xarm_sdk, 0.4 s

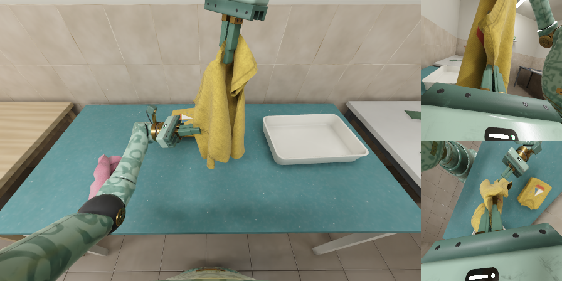R 500 -34 495, -10 12 -99, 72 69 1, 3. L 498 42 275, -18 -95 27, -98 19 -1, 3. Base. Head 0 49. Camera 127 0 644, 66 0 -75, 0 -100 0
right.set_servo_cartesian([500.5, -33.5, 494.9, 179.7, -9.0, 133.8])
right.set_gripper_position(21)
left.set_servo_cartesian([497.8, 42.2, 274.8, -1.5, -74.3, 80.7])
left.set_gripper_position(20)
base.move(0.0, 0.0, 0.0)
head.move(0.0, 48.7)

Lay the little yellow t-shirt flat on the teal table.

right.set_servo_cartesian([496.5, -37.7, 491.8, 179.2, -13.1, 128.5])
right.set_gripper_position(0)
left.set_servo_cartesian([494.0, 68.2, 289.3, -2.8, -83.0, 83.6])
left.set_gripper_position(5)
base.move(0.0, -0.2, 0.0)
head.move(-0.1, 48.8)
